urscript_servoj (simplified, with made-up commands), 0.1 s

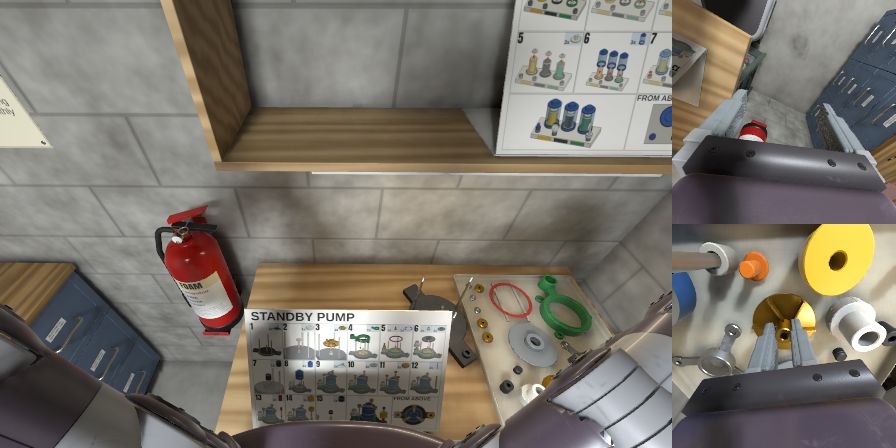R joints 61 44 23 90 1 22 -70, 263 -546 32, 1 -1 -100, -14 99 -1, 21. L joints 69 -10 22 136 0 32 -52, 136 386 216, 0 -1 -100, -30 95 -1, 94. Torso joints 804. Base. Camera 23 0 805, 72 1 -69, 1 -100 0
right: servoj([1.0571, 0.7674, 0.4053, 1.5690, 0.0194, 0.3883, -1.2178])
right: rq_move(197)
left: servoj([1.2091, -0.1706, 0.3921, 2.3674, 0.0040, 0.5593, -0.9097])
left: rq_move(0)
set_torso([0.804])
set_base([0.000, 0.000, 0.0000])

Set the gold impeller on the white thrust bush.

right: servoj([1.0519, 0.7211, 0.3977, 1.5966, 0.0150, 0.4128, -1.2089])
right: rq_move(255)
left: servoj([1.2104, -0.1693, 0.3923, 2.3663, 0.0045, 0.5593, -0.9114])
set_base([0.000, 0.000, -0.0001])
